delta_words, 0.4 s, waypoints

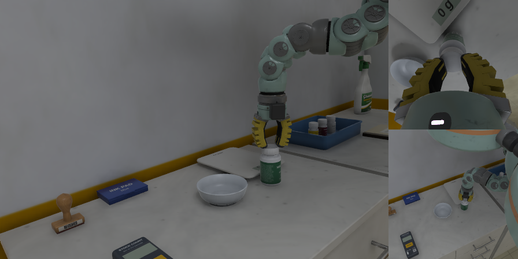R 176 239 770, -3 100 1, 100 3 5, 26. Camera 350, -2 24 97, 100 7 0

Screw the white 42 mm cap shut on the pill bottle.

R right 9 down 20 tipnear 1 cw 23 tipright 1 close 6
